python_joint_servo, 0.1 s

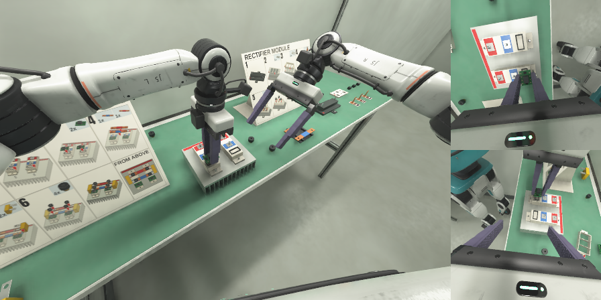R joints 88 43 -83 66 -54 94 -88, 507 -189 148, -26 59 -77, 91 40 0, 123. L joints 94 4 -89 75 -86 97 5, 468 -17 109, -3 7 -100, -92 -40 0, 29. Torso joints 385. Base. Camera 149 -13 474, 67 -10 -73, -15 -99 0
right.servo_j([1.538, 0.751, -1.449, 1.156, -0.936, 1.641, -1.532])
right.gripper.move(0.123)
left.servo_j([1.645, 0.072, -1.549, 1.311, -1.501, 1.686, 0.079])
left.gripper.move(0.029)
torso.move(0.385)
base.move(0.000, 0.000, 0.000)

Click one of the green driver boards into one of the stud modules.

right.servo_j([1.537, 0.752, -1.449, 1.155, -0.935, 1.642, -1.533])
left.servo_j([1.638, 0.066, -1.554, 1.301, -1.504, 1.683, 0.082])
left.gripper.move(0.017)
